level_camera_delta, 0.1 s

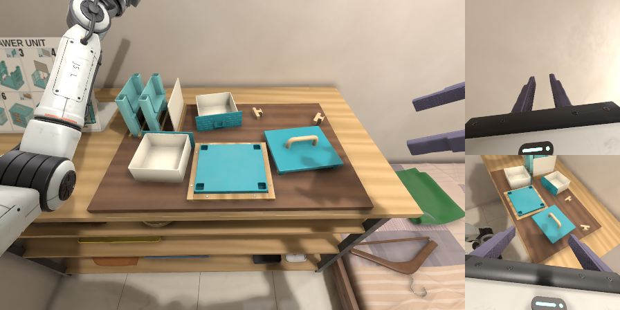R 323 218 274, -58 71 40, 56 0 83, 128. L -188 10 663, 30 -38 87, 58 -65 -49, 34. Base. Camera 483, 0 74 67, 100 0 0

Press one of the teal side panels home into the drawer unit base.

R500500500 L499503501500497504500
